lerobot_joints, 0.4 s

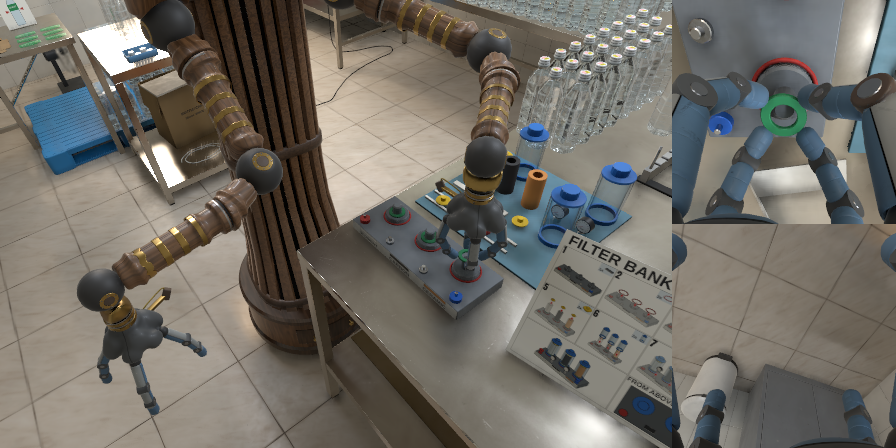R joints -16 58 89 88 -57 -90 -62, 625 -554 -7, 0 0 -100, 99 -17 0, 195, tips 0 -110 179, 109 0 179, 0 109 179, -109 0 179. L joints 38 74 -91 82 74 -87 10, 773 214 103, 0 0 -100, -82 57 0, 40, tips 0 30 178, 32 0 178, 0 -29 179, -30 0 177. Torso joints 445. Base. Camera 1322 -325 924, -68 26 -69, 43 90 -8
{"right_j1.pos": -16.5, "right_j2.pos": 57.6, "right_j3.pos": 89.2, "right_j4.pos": 88.2, "right_j5.pos": -57.1, "right_j6.pos": -89.6, "right_j7.pos": -61.7, "right_grip.pos": 100, "right_thumb_x.pos": 0.0, "right_thumb_y.pos": -109.6, "right_thumb_z.pos": 178.9, "right_index_x.pos": 109.4, "right_index_y.pos": 0.0, "right_index_z.pos": 179.0, "right_middle_x.pos": 0.0, "right_middle_y.pos": 109.4, "right_middle_z.pos": 179.0, "right_ring_x.pos": -109.4, "right_ring_y.pos": 0.0, "right_ring_z.pos": 179.0, "left_j1.pos": 38.2, "left_j2.pos": 74.2, "left_j3.pos": -90.7, "left_j4.pos": 82.4, "left_j5.pos": 74.0, "left_j6.pos": -86.9, "left_j7.pos": 9.7, "left_grip.pos": 21, "left_thumb_x.pos": 0.0, "left_thumb_y.pos": 30.5, "left_thumb_z.pos": 178.4, "left_index_x.pos": 32.1, "left_index_y.pos": 0.2, "left_index_z.pos": 177.9, "left_middle_x.pos": 0.0, "left_middle_y.pos": -29.4, "left_middle_z.pos": 178.7, "left_ring_x.pos": -30.4, "left_ring_y.pos": 0.2, "left_ring_z.pos": 177.4, "t1.pos": 444.6, "forward.pos": 0.0, "left.pos": 0.0, "turn_left.pos": 0.0}

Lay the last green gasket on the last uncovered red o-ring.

{"right_j1.pos": -16.5, "right_j2.pos": 57.6, "right_j3.pos": 89.2, "right_j4.pos": 88.2, "right_j5.pos": -57.1, "right_j6.pos": -89.6, "right_j7.pos": -61.7, "right_grip.pos": 100, "right_thumb_x.pos": 0.0, "right_thumb_y.pos": -109.6, "right_thumb_z.pos": 178.9, "right_index_x.pos": 109.4, "right_index_y.pos": 0.0, "right_index_z.pos": 179.0, "right_middle_x.pos": 0.0, "right_middle_y.pos": 109.4, "right_middle_z.pos": 179.0, "right_ring_x.pos": -109.4, "right_ring_y.pos": 0.0, "right_ring_z.pos": 179.0, "left_j1.pos": 38.0, "left_j2.pos": 73.2, "left_j3.pos": -91.2, "left_j4.pos": 81.4, "left_j5.pos": 73.1, "left_j6.pos": -86.1, "left_j7.pos": 9.1, "left_grip.pos": 19, "left_thumb_x.pos": 0.0, "left_thumb_y.pos": 29.1, "left_thumb_z.pos": 177.5, "left_index_x.pos": 29.4, "left_index_y.pos": 0.7, "left_index_z.pos": 177.0, "left_middle_x.pos": 0.1, "left_middle_y.pos": -27.3, "left_middle_z.pos": 178.0, "left_ring_x.pos": -29.1, "left_ring_y.pos": 0.0, "left_ring_z.pos": 176.8, "t1.pos": 444.6, "forward.pos": 0.0, "left.pos": 0.0, "turn_left.pos": 0.0}
